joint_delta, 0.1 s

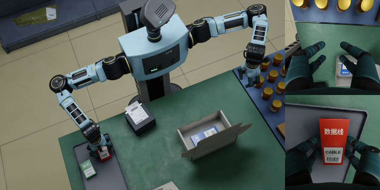R joints 119 110 -121 123 -100 92 103, 317 -447 802, 0 0 -100, -5 100 0, 62, tips 19 -40 131, 19 38 131, -19 37 131, -19 -40 132. L joints 119 78 -96 118 -74 107 42, 379 324 979, 0 0 -100, 100 0 0, 32, tips 18 24 131, 19 -24 131, -19 -24 131, -19 25 131. Torso joints 576. Base. Camera 1022 -327 2368, -50 11 -86, 39 91 -12

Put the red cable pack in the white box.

R498501498500497496499503t500499500i500503500m500504500r500499500 L500500500500500500500501t500499500i500500500m500499500r500500500 B500500500
